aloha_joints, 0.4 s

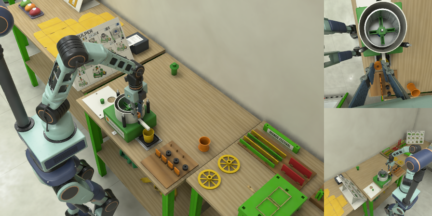R joints 64 22 54 126 -26 44 -93, 385 -113 974, 0 -1 -100, 99 15 0, 24. Torso joints 383. Base. Camera -288 -1111 2264, 44 53 -72, 77 -64 0
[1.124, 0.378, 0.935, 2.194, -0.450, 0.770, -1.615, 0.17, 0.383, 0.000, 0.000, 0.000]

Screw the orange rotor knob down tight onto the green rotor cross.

[1.140, 0.412, 1.237, 2.139, -0.490, 0.923, -2.129, 0.00, 0.383, 0.000, 0.000, 0.000]
